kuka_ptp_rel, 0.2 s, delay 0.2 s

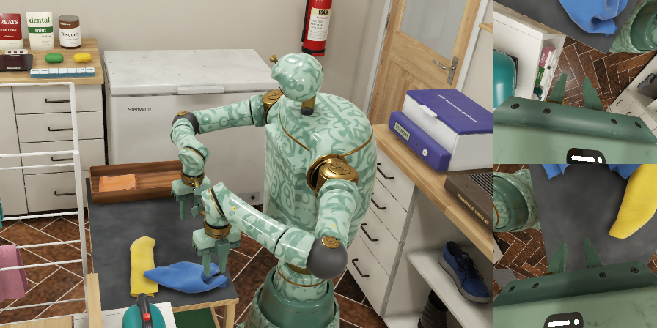R joints 81 18 -79 111 118 -124 28, 402 -27 111, 4 1 -100, 97 24 4, 31. L joints 98 67 -86 123 130 -114 14, 402 296 169, 0 0 -100, -98 -17 0, 31. Torso joints 318. Base. Camera 712 1371 1132, -28 -82 -50, -96 28 8

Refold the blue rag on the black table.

R: PTP_REL {A1 -1.33, A2 -4.94, A3 -0.89, A4 -2.60, A5 -2.32, A6 0.40, A7 0.32}
L: PTP_REL {A1 -0.09, A2 -0.05, A3 -0.02, A4 -0.05, A5 -0.10, A6 0.06, A7 -0.04}
